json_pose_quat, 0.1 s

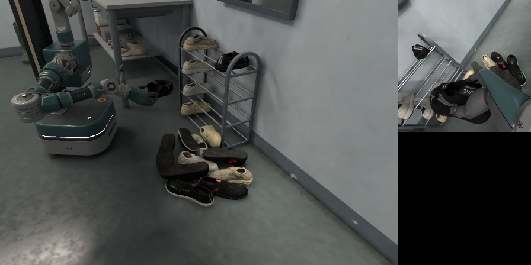R 504 -178 450, 33 87 -36, 86 -43 -27, 58, tips 24 8 126, 21 80 129, 2 82 127, -15 81 123, -34 86 110. Base. Camera 770 -1406 1057, -1 82 -57, 100 3 2
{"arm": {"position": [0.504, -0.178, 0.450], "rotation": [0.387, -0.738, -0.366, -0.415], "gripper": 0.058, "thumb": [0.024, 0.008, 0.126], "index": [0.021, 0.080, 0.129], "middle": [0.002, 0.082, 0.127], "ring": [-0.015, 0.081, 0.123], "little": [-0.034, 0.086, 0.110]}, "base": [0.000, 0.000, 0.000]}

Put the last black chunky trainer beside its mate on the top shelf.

{"arm": {"position": [0.532, -0.140, 0.498], "rotation": [0.366, -0.759, -0.337, -0.420], "gripper": 0.043, "thumb": [0.018, 0.041, 0.121], "index": [0.021, 0.074, 0.129], "middle": [0.004, 0.067, 0.124], "ring": [-0.013, 0.065, 0.120], "little": [-0.034, 0.086, 0.111]}, "base": [0.000, 0.000, 0.001]}
